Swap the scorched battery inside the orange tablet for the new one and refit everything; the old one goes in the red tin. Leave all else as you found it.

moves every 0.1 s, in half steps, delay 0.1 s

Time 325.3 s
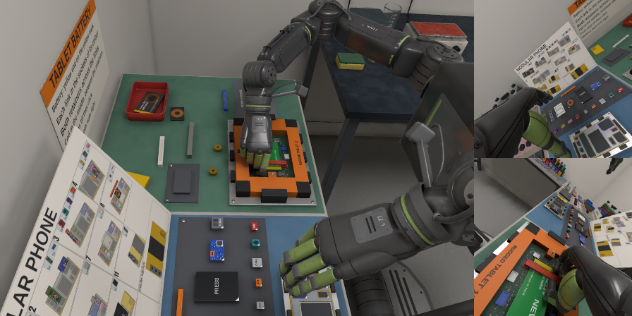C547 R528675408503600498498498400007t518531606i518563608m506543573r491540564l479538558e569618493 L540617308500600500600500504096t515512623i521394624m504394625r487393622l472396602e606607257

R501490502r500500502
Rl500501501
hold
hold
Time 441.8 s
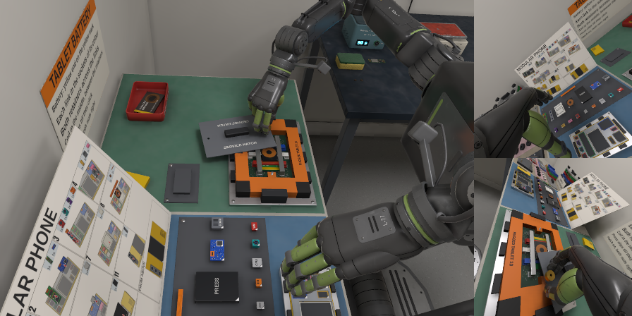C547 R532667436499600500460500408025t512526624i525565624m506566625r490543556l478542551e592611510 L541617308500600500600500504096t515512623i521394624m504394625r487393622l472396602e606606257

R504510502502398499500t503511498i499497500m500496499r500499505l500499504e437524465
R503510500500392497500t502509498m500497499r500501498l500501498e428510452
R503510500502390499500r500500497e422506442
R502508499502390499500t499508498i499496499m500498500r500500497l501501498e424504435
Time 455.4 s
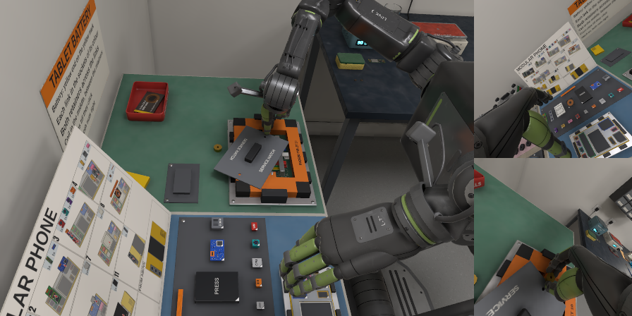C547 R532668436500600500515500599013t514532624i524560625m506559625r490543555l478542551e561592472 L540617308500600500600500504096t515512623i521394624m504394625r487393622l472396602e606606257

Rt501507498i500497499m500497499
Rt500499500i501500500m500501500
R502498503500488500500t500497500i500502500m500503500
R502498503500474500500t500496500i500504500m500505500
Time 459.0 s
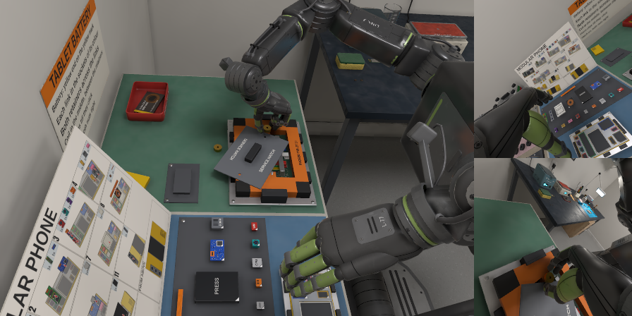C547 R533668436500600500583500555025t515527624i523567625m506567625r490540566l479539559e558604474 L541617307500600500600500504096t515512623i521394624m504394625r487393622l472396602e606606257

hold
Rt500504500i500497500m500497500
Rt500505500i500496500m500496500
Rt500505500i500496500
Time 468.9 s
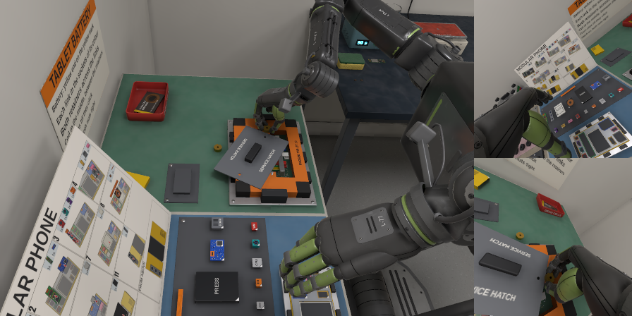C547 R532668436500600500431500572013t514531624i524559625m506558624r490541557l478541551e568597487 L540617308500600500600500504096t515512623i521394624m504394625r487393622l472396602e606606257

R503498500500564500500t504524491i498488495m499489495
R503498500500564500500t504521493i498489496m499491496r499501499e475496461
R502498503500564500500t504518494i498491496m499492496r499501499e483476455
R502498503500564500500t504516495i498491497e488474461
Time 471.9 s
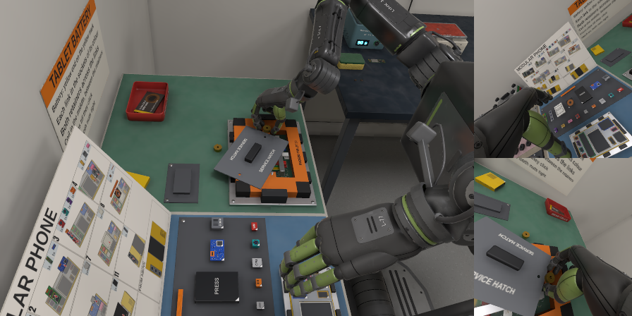C547 R532668436501600500407501537025t515527625i524567625m506566625r490540566l478539559e580595498 L540617308500600500600500504096t515512623i521394624m504394625r487393622l472396602e606606257

R502498503501406502500
R501498502500412503500
R500498500498420501500
R498498501498432501500
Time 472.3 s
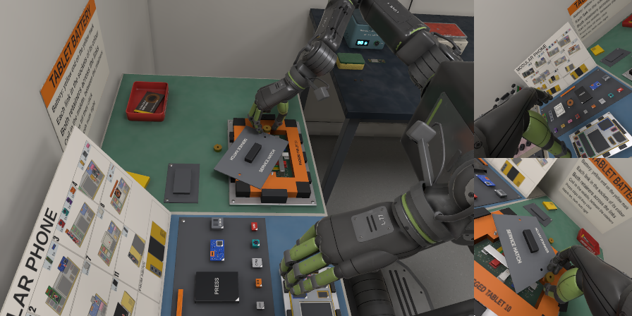C547 R532668436500600500405500470025t515527625i524567625m506566625r490540566l478539559e593603510 L541617308500600500600500504096t515512623i521394624m504394625r487393622l472396602e606606257

R498498501498460501500
hold
hold
hold
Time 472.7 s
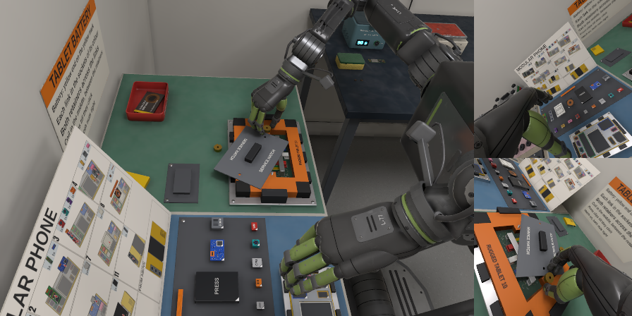C547 R532668436499600500415499447025t515527625i524567625m506566625r490540566l478539559e596605511 L540617308500600500600500504096t515512623i521394624m504394625r487393622l472396602e606606257

hold
Rt500506500i500495500m500496501
hold
R503498500502502499500t500506500i500495500m500495500e498506501
Rt500500499i500495500m500494500e498508501
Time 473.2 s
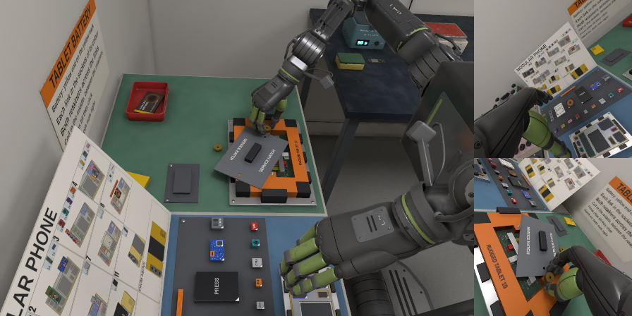C547 R532668436500600500414500448017t515530625i524562626m506562626r490540566l478539559e595605511 L541617308500600500600500504096t515512623i521394624m504394625r487393622l472396602e606606257

Ri500499500m500494500
R500498500500504500500t501504499i499498499m500499499
R501498502500518500500t502516496i498494498m500496497r500500499l500500499
R503498500500536500500t503525492i498490496m499492495r500500497l501500497
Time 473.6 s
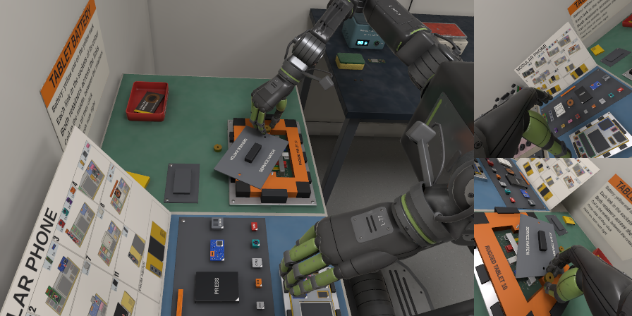C547 R532668436500600500411500454014t515531624i524561625m506560625r490540566l478539559e595606511 L540617308500600500600500504096t515512623i521394624m504394625r487393622l472396602e606606257

R503498500500550500500t503527490i498488496m499490495
R500498500500560500500i498487495r500500497
R500498500500564500500t504526490i497486495m500489495r500500497l501501498
R498498501500564500500t504528489i497485495l501501498
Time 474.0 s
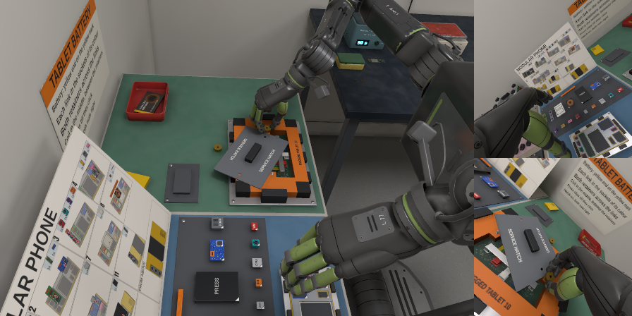C547 R533668436500600500400500495012t514533624i524561625m506559625r490540562l479539556e588604507 L541617308500600500600500504096t515512623i521394624m504394625r487393622l472396602e606606257

R498498501500564500500m500488495r500500497l500500498e447476458
R500498500500564500500i497486495r500501497l500500498
R501498502502564499500l500500498
R501498502502566499500e450482448
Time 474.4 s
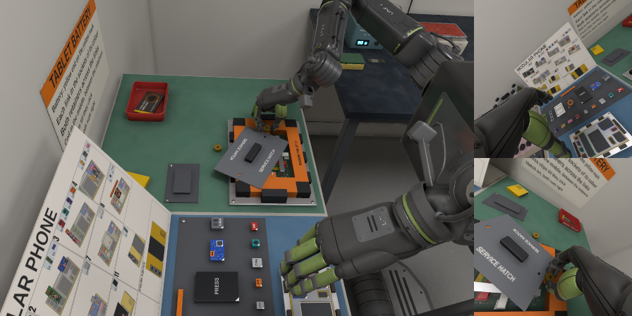C547 R533668436500600499409500541012t512533624i524560625m507559625r490541559l479540553e577600497 L541617308500600500600500504096t515512623i521394624m504394625r487393622l472396602e606606257

R501498502500566500500t508528489m498488494r500501498l500501498
R501498502500564500500t509525490i498489495m498489494r500501498e460480445
R501498502502564499500t510522492i498491496m499490495
R501498502500562500500t511525491i498490496r500501499l500501499
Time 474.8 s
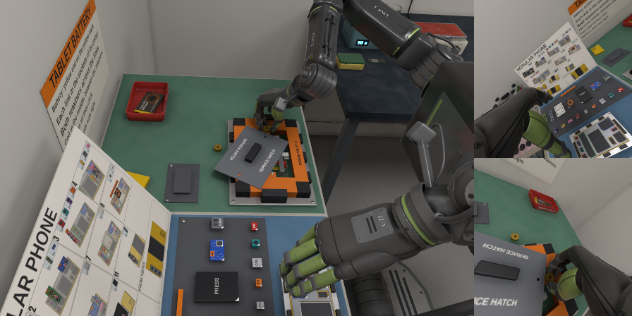C547 R533668436500600500439500579010t510534624i524560625m506558624r490542557l478541551e568596486 L540617308500600500600500504096t515512623i521394624m504394625r487393622l472396602e606606257

R498498501500548500500t512527490i497487496m500491496
R498498501500530500500t513528488i497486495m499490495r500501499e487496477
R498498501500522500500
R500498503498522501500t515527489
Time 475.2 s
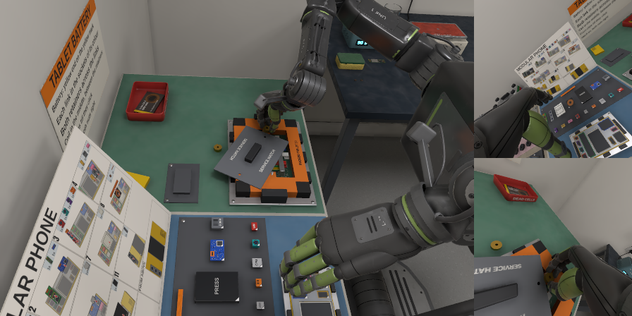C547 R533668436500600501463499593008t508535623i525559625m506557624r490543556l478542551e564596480 L541617308500600500600500504096t515512623i521394624m504394625r487393622l472396602e606606257

R501498502500492500500
Rt517527488i496486494
hold
hold
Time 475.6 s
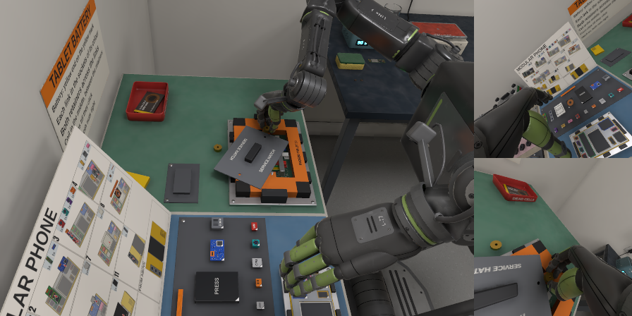C547 R533668436500600501460499591008t509535623i524561625m505557624r490543556l478542550e564596481 L541617308500600500600500504096t515512623i521394624m504394625r487393622l472396602e606606257

hold
Rt510515495i498491497m500495498
Rt501501500i500499500m500499500
Rt500498500i500502500m500502500
Rt500497500i500504500m500504500
Rt502491500i500509500m500510500r500499502l500499501
Rt505489500i499510500m500513501r500499504l500499503
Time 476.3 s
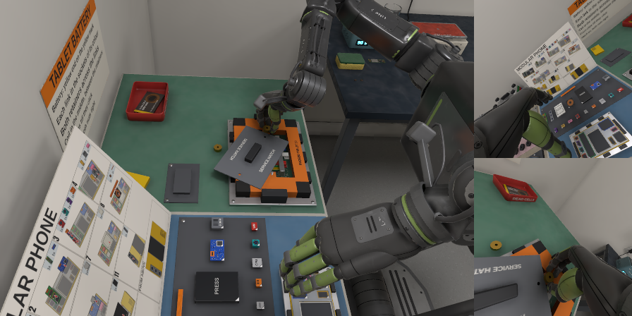C547 R533668436500600501460499592018t509530624i525565625m505561624r490542556l478542551e564596481 L540617308500600500600500504096t515512623i521394624m504394625r487393622l472396602e606606257

Rt506491500i499505500m501509501l501498506
Rt504497501m501503501r500499506l500500504
Rt502501501l500500502
Ri500499500r500500503l500500502
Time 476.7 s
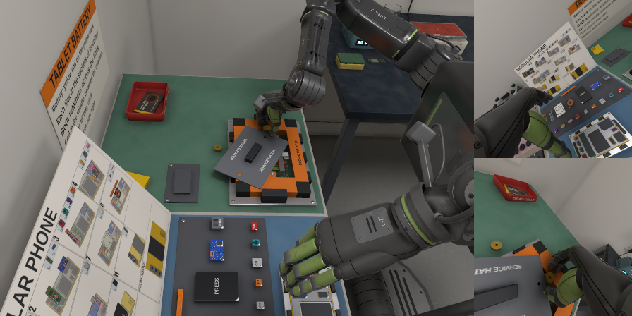C547 R533668436500600501460499592033t514522624i524570625m506570625r490541563l478540556e564596481 L540617308500600500600500504096t515512623i521394624m504394625r487393622l472396602e606606257

Rr500500502
R501494502r500500502
R501488502t501500500l500500502
R502480503r500500502
R504480502
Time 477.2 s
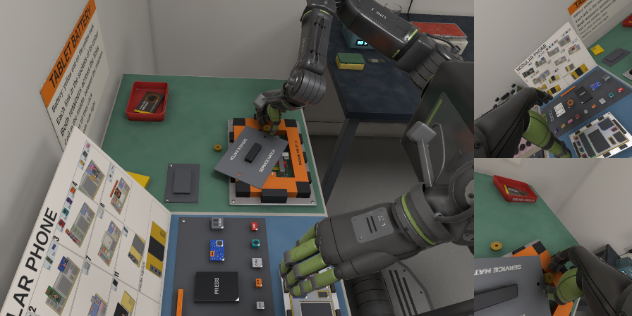C547 R533666436500600501460499592031t515524625i524570625m506569625r490541565l478540558e565595481 L540617308500600500600500504096t515512623i521394624m504394625r487393622l472396602e606606257

Rl501499501
hold
hold
R500502500497524500500t500502500i500499500m500499500e494488482
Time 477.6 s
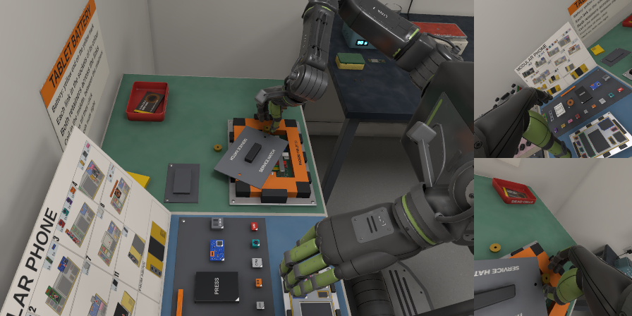C547 R533665436500600501460499592031t515524625i524570625m506569625r490541566l479539559e565595481 L540617308500600500600500504096t515512623i521394624m504394625r487393622l472396602e606606257

R499504498497548500500e487482467
R499506498500558500500i500499500e485480461
R501508502500560500500e486484463
R501508502500548500500e489496476
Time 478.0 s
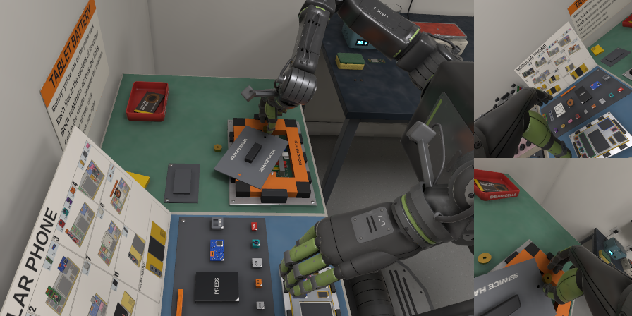C547 R532666436500600500494500600028t515525625i524569625m506569625r490541566l479539559e562591474 L540617308500600500600500504096t515512623i521394624m504394625r487393622l472396602e606606257

R503506500500532500500e492506486
R504506502500516500500
hold
hold
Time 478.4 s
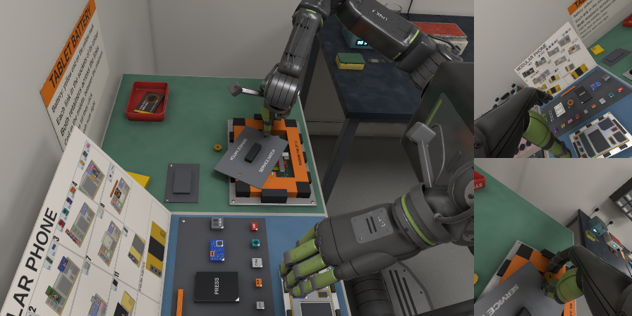C547 R533668435500600500515500599028t515526625i524569625m506569625r490541566l479539559e561592472 L540617308500600500600500504096t515512623i521394624m504394625r487393622l472396602e606606257

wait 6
R502500503t500506500i500495500m500495500
R502502503
Rt500506500i500495500m500495500
Rt500501500i500495500m500495500
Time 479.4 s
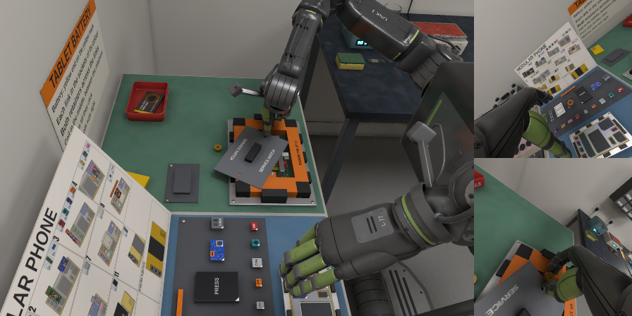C547 R533668436500600500514500599020t515530625i524564625m506564625r490541566l479539559e561592472 L540617308500600500600500504096t515512623i521394624m504394625r487393622l472396602e606606257

R501500502500498500500i500495500m500495500
Ri500495500m500495500
Rt500509498i499497499m500497499r500500499
R501498502500498500500t502522493i498492497m499493496r500500497l500500498
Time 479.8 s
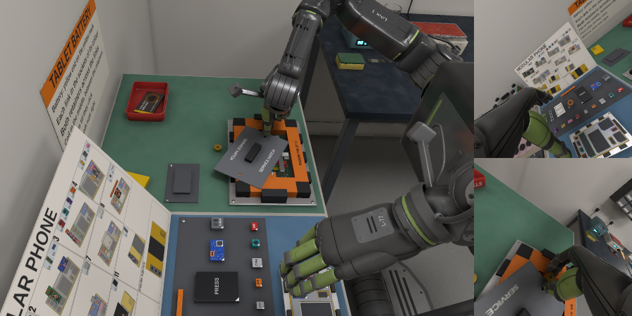C547 R533668436500600500514500599016t515529625i524560626m507560626r490541566l479539559e561592472 L540617308500600500600500504096t515512623i521394624m504394625r487393622l472396602e606606257

R501498502500490500500t503533486i497487494m499487493
R501498502500482500500t504535484i498484493m499486492r500500497l501500497
R502498503498474501500m499485493r500500497
R501498504498466501500t504533485i497483493l501501497
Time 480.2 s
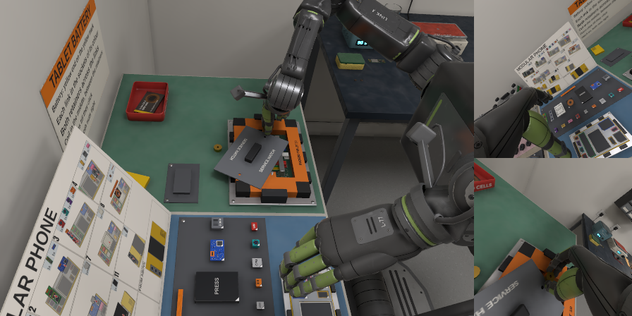C547 R533668435500600500501500600010t513534624i525561625m505557623r491541563l479539556e562592473 L541617307500600500600500504096t515512623i521394624m504394625r487393622l472396602e606606257

R498496504498452501500t507531486i496482493m500490495r499500497
R495496504500438500500i496481493m501494497l500500498e518490527
R495496504500418503500i497480492r500500497l500500498
R494496502500400503500e542492561
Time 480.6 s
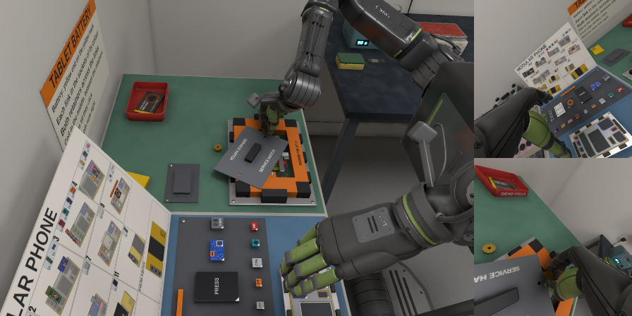C547 R534668436501600500456501590009t517534624i524562626m505553622r490540560l479540554e566590480 L541617308500600500600500504096t515512623i521394624m504394625r487393622l472396602e606606257

R493498501498390501500t502532486m500496498r500501497l500501498
R493498498498390501500e565532594
R495498496497390502500
R496498498498392501500t507531486i495480492m500493497r500501499l500501499
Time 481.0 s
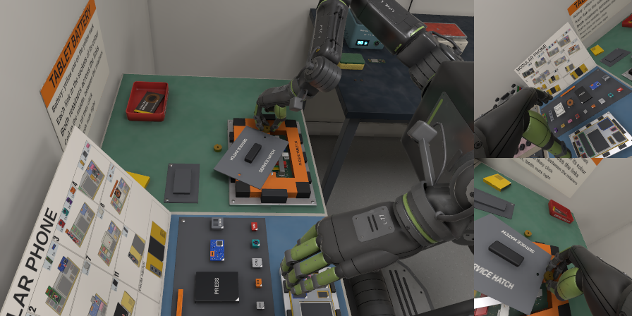C547 R533668436501600500404501529008t512535624i525561625m505555623r490541557l479541552e580596499 L541617308500600500600500504096t515512623i521394624m504394625r487393622l472396602e606606257

R498498497500400503500
R499498496498412504500e563524545
R501498494498420501500t509530486r499501499
R501498494499426498500
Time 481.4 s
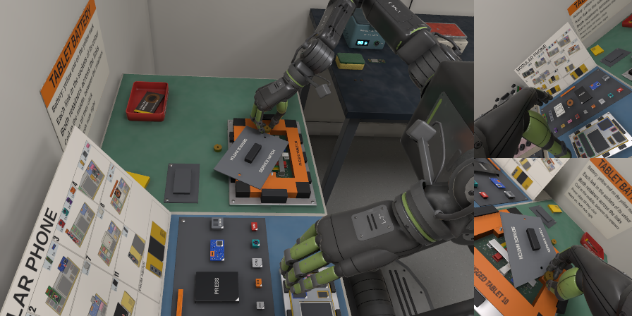C547 R532668437500600501408500462008t513535624i524562626m505555623r490542556l478541551e594601509 L541617308500600500600500504096t515512623i521394624m504394625r487393622l472396602e606606257

R501498494497432500500
R502498493498434501500i496478490m500494497e503526508
R502498493498432501500e495538506
R504498495499430498500e486536501
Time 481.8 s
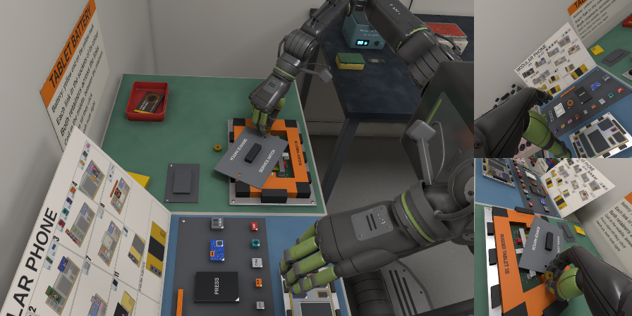C547 R532668436500600500439500421008t515535624i521563625m505553623r489543556l478541551e595607511 L540617308500600500600500504096t515512623i521394624m504394625r487393622l472396602e606606257

R504496495499428498500t506531485i499477491m501497498e475536494
R505496494500416500500e461542485
R506498495500402500500
R508498494499394498500t504530486i497476490
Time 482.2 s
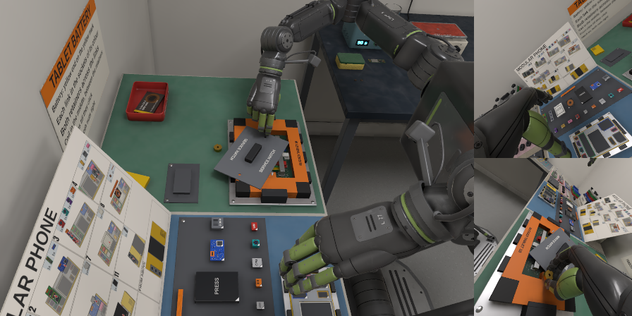C547 R531668436499600500497500400008t516536624i524564626m506554623r489543556l478541551e587614508 L540617308500600500600500504096t515512623i521394624m504394625r487393622l472396602e606606257

R509496495499392498500
R510496497500390497500e423502436
R512498499502390499500e425494429
R510498500502390499500m500493497e434490427
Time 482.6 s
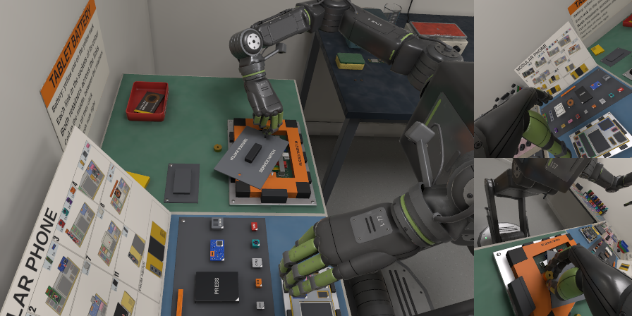C547 R532668435499600499571500429007t512536623i526561625m506556623r489543556l478541551e571615495 L540617308500600500600500504096t515512623i521394624m504394625r487393622l472396602e606606257

R510498503502388499500e441490427
R509496505502388499500t510529486e454486434
R508496507503390500500e465466439
R505498506503390500500e473444440
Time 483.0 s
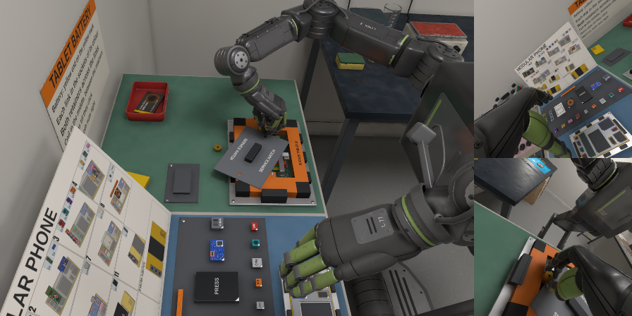C547 R532668434499600498600501505007t512536623i526561625m506555623r489543556l478541551e561611481 L540617307500600500600500504096t515512623i521394624m504394625r487393622l472396602e606606257

R505496509503394500500e482446451
R502496509503428500500t511530486i493477490m499494498e492470473
R502496509503470500500e496490488
R502496509503494500500
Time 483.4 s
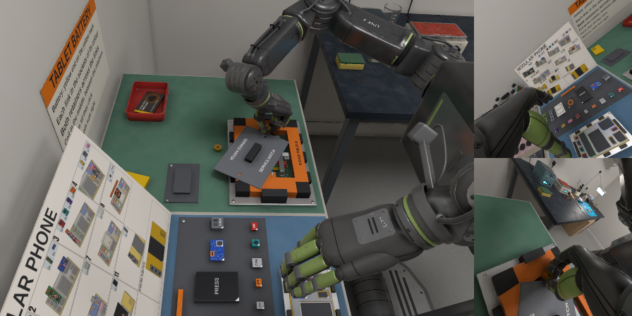C547 R533668434500600498583501555008t517534624i516563626m505552623r489543556l478541551e559604475 L541617307500600500600500504096t515512623i521394624m504394625r487393622l472396602e606606257

R502496509t505531485i504477490m501500500
R502498503500500500500
Rt501531485i502476490m501502501
Ri496474489
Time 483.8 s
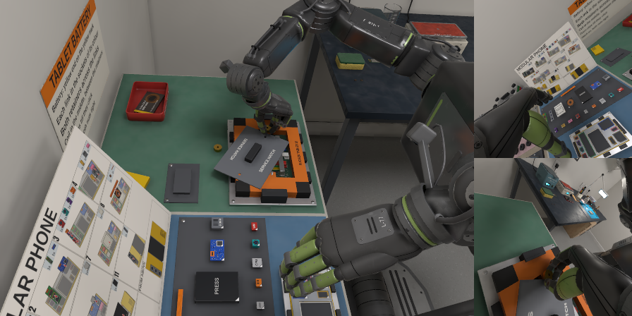C547 R533668434500600498583501556008t515536623i524563626m506553623r489543556l478541551e559604474 L541617308500600500600500504096t515512623i521394624m504394625r487393622l472396602e606606257

Rt506529486m500498499
hold
Rt511528487m500495497
Rt514525488i488478489m500496498
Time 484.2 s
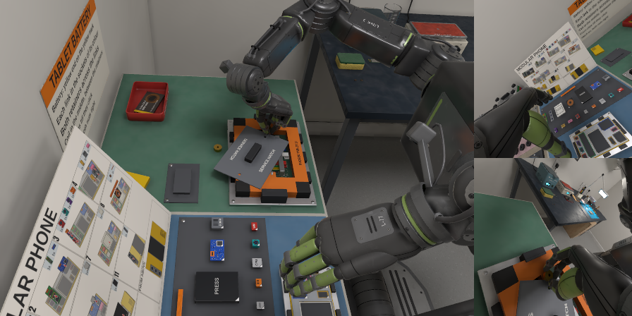C547 R533668434500600498583501556000t508540621i532558624m506554623r489543556l478541551e558604474 L540617308500600500600500504096t515512623i521394624m504394625r487393622l472396602e606606257

R501498502500500500500t516524488i488477488
hold
Rt517525488i492476489m500499500
Ri495475490m500503502
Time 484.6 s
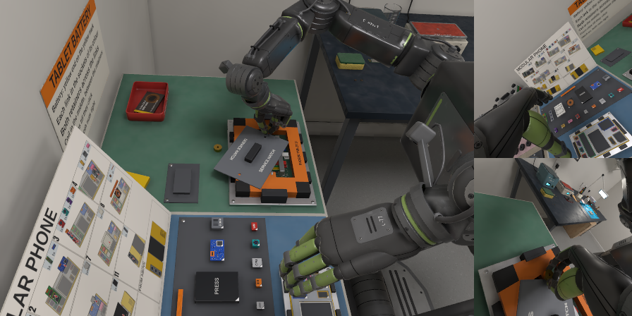C547 R533668434501600498583501556005t515537623i525564626m506550622r489543556l478541551e558604474 L540617308500600500600500504096t515512623i521394624m504394625r487393622l472396602e606606257

Rt510528486i495473488m500504502
R502500506i494471486
Rt505529486i501473488
hold
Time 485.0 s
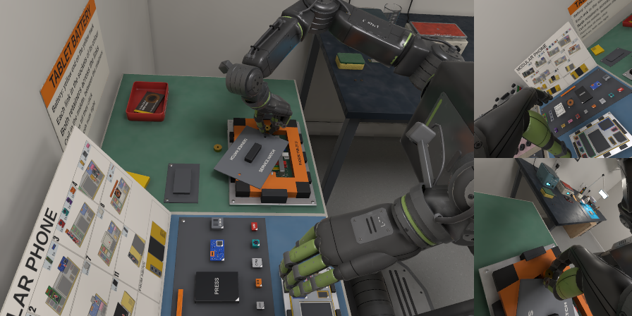C547 R533668434500600498583501556008t520536624i520564626m506552623r489543556l478541551e558604474 L540617307500600500600500504096t515512623i521394624m504394625r487393622l472396602e606606257

Rt502525489i500476490m500501500
R503498508503502500500t500511496i502489497
R503496513503504500500t500499500i502501500
R503496513503516500500t500498500i501503500m500504501
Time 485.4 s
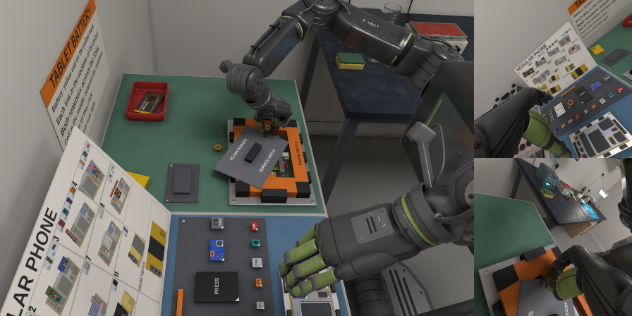C547 R533668434500600498583501555010t519534624i519565626m505552623r489543556l478541551e558604474 L540617307500600500600500504096t515512623i521394624m504394625r487393622l472396602e606606257

R501498512503532500500t501497500i500505500m500506501
R502498509502560499500t500494500i501507500m501513501r500500503l500500502e505506514
R501498507502590499500t498494500i502502500m501515502r500499504l500499503e514506527
R501498504502606499500t496495500i502498500m501514502r500498507l501498506
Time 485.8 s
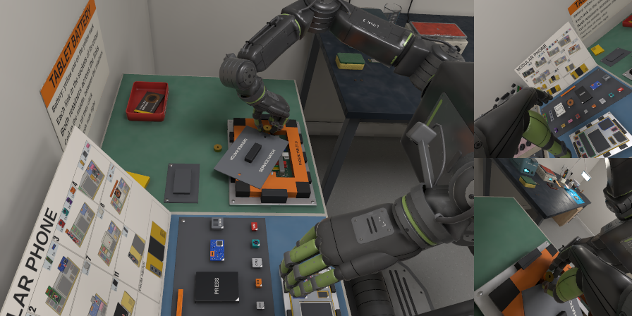C547 R533668435500600499599500515025t519527624i520571626m506564624r490542558l478541553e560605478 L540617308500600500600500504096t515512623i521394624m504394625r487393622l472396602e606606257

R501498502500608500500t497499500i503496500m500504501e532508554
R503498500500608500500t498501500m500499500r500500504l500500503
R503496500500608500500m500497500r500500502l500500502e553498568
R501498502499606498500r500500502
